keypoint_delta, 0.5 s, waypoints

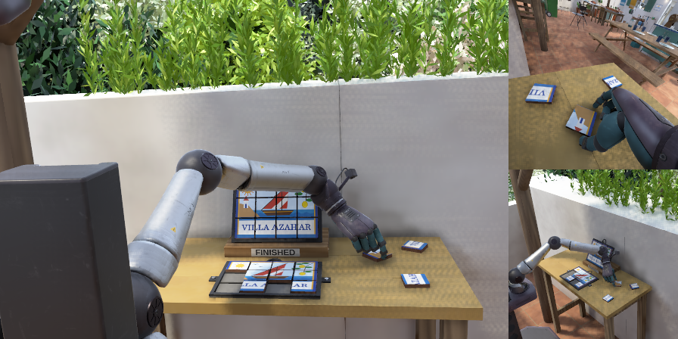R 275 478 1199, 33 93 18, 52 -2 -85, 43, tips 15 7 124, 15 86 125, 6 43 74, -10 40 66, -21 39 59. Base. Camera 500, -1 20 98, 100 6 0

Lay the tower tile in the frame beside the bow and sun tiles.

R500508500513499480487499522t500513500i501484499m500500499r500500498l500500499
